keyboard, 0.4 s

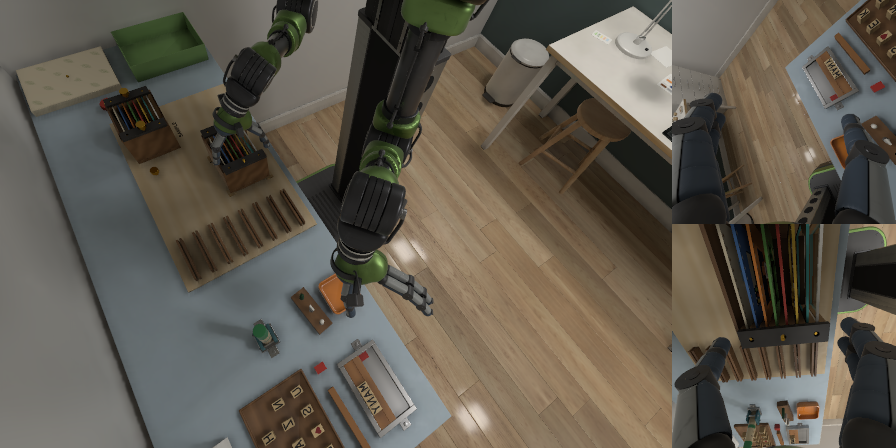R -186 752 550, 1 100 -2, 85 0 53, 122, tips 0 -71 146, 12 69 147, -12 69 147. L 148 598 110, 52 71 -46, -81 59 0, 126, tips 0 75 145, 12 -74 147, -12 -74 147. Base. Camera 917, 9 91 41, 100 -9 0

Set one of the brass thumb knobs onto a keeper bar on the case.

R> a34 r3 w90 k2 e9 j1 x35 thumb 0 12 0 index 0 -12 0 middle 0 -12 0 L> w1
